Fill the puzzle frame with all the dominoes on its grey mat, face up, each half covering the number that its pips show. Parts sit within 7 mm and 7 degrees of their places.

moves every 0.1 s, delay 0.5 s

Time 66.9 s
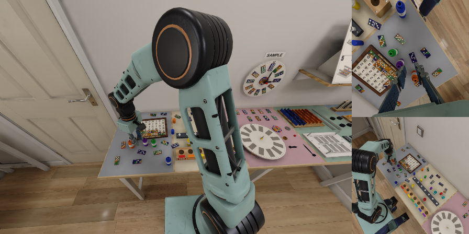C545 R448635338499600500469500405029e506513297 E497545

R500505500
hold
R500500500
hold
hold
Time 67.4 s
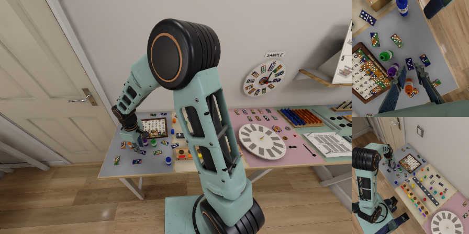C545 R449647335500600499478499402029e503517301 E497545

hold
R500507501
R500514502500499500500
R499518501
R500516500
R500511500
R501505500
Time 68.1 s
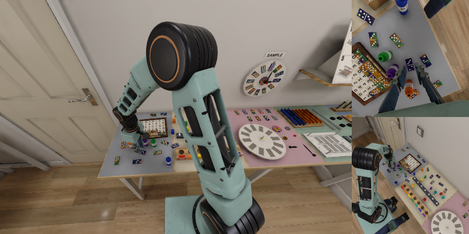C545 R449649335499600499478499402029e502517302 E497545

R500502500
hold
hold
R500499500500500500492
hold
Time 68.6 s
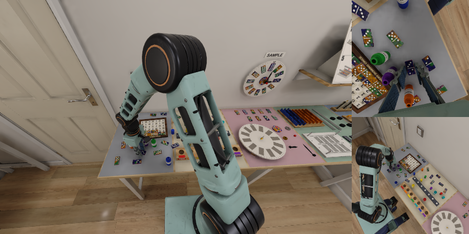C545 R449656335500600499479499402029e499521305 E497545

R500500500
R500500500500500500497
hold
hold
R500494500
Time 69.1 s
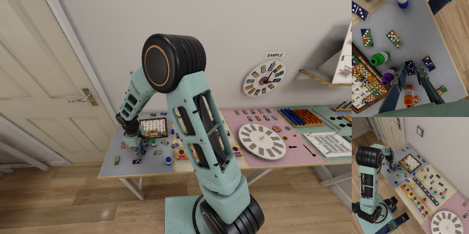C545 R448656335500600499479499402023e499521305 E497545

R500485500
R501475500
R501469501
R500466503
R500467508500498500500
R501474519500495500500
R501483531500493500500
